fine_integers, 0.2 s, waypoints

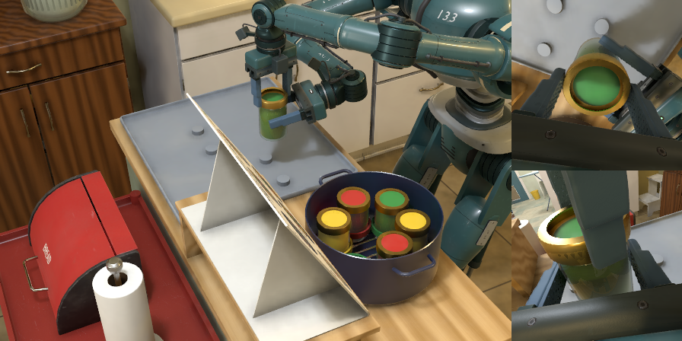R 504 -61 163, 97 -16 -19, -17 -99 1, 66. L 497 -60 213, 1 0 -100, -98 -18 -1, 71. Base. Camera 1102 1337 1141, -29 -74 -60, -91 40 -5
50393,-6068,16278,23302,-1888,19300,6634,49707,-6008,21329,-24069,20026,-122,7087,0,0,0

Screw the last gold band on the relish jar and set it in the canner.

50473,-5885,16478,24633,1357,20385,5469,49610,-5939,21189,-16001,26851,-99,5776,0,71,0
